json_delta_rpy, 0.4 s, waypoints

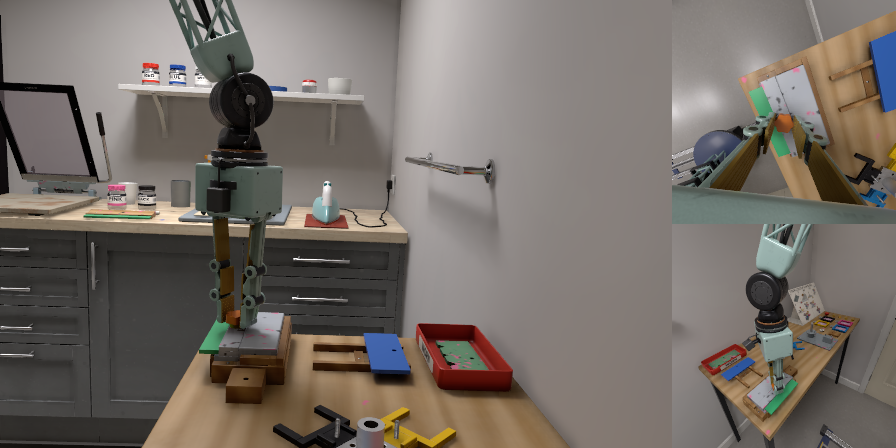R 704 300 85, 0 0 -100, 87 -49 0, 35. Base. Camera 834 -568 368, 3 99 -15, 100 -3 4

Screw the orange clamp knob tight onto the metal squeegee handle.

{"arm": {"position": {"x": -0.2, "y": -0.7, "z": 0.7}, "rotation": {"roll": 0.0, "pitch": 0.0, "yaw": -23.4}, "grip": 0.14}, "base": {"forward": 0.6, "left": 0.0, "turn_left": 0.0}}
